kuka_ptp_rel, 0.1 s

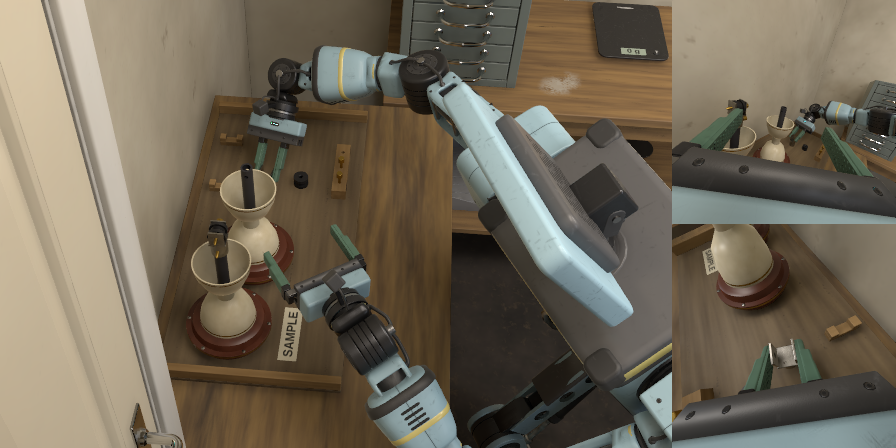R joints 8 82 9 52 -41 77 -101, 387 -688 59, 47 52 -71, 74 -67 -1, 30. L joints 84 -9 -52 91 -112 35 -20, 469 -272 323, 9 -100 3, -100 -9 -1, 110. Torso joints 335. Base. Camera 822 651 1523, -27 -60 -76, -92 40 1

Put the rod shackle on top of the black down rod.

R: PTP_REL {A1 -3.07, A2 0.23, A3 3.24, A4 0.59, A5 0.03, A6 0.06, A7 0.39}
R: GRIP(0.0)
